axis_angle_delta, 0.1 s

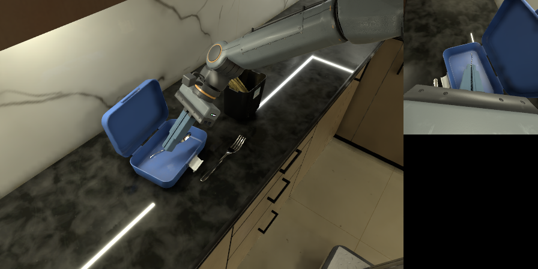R 810 244 917, 20 62 -76, 95 -31 0, 2. Camera 392 612 1531, 44 -54 -72, -77 -64 1

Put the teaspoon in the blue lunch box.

position: -0.1 -0.1 -2.0; rotation: -0.34 -0.53 -0.77 0.7; gripper: 0.0
